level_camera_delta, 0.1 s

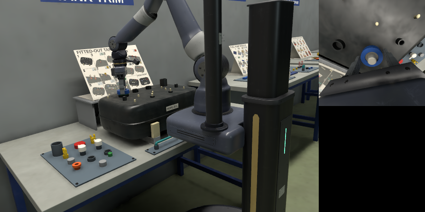R -194 232 1193, 0 100 0, 5 0 -100, 66. Base. Camera 447, -2 26 96, 100 7 0

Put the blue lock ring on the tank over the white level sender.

R501500500501504500506 B500500500
